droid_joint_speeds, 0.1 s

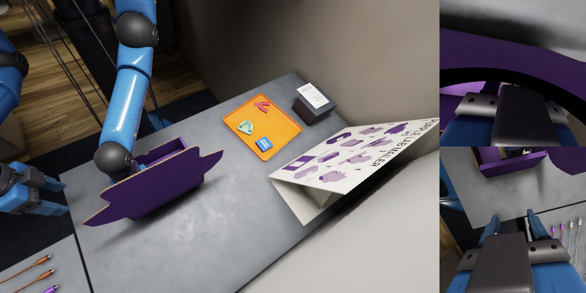R joints 15 3 106 17 -103 -99, 471 -252 131, 17 26 -95, 99 -3 16, 60. L joints -36 29 51 -5 -73 37, 523 -82 17, 13 0 -99, 1 -100 0, 47. Torso joints 829. Base. Camera 764 -6 678, -36 30 -88, 52 85 8

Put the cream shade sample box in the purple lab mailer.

[-0.01, -0.02, 0.03, 0.00, 0.00, 0.01, 0.36, -0.04, -0.37, 1.41, 0.02, -1.03, -0.05, 0.50, 0.001, 0.000, 0.000, 0.00]
